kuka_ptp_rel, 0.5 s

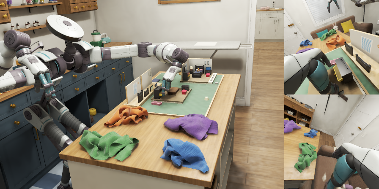R joints 133 99 -60 116 -97 93 -145, 524 -605 300, 1 1 -100, 93 -36 1, 119, tips 21 -14 152, 30 130 154, 6 130 155. L joints 126 42 -88 80 126 -75 -48, 790 135 70, -21 -3 -98, -7 100 -2, 46, tips 21 -12 153, 22 -103 155, 9 -54 93. Torso joints 276. Base. Camera 1431 -1428 670, -43 83 -34, 90 44 -7

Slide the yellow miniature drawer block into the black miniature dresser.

R: PTP_REL {A1 -0.07, A2 -0.03, A3 -0.09, A4 -0.07, A5 -0.05, A6 -0.10, A7 -0.02}
L: PTP_REL {A1 -1.04, A2 2.85, A3 0.87, A4 -0.84, A5 0.09, A6 -2.25, A7 -3.04}
L: GRIP(46.1)
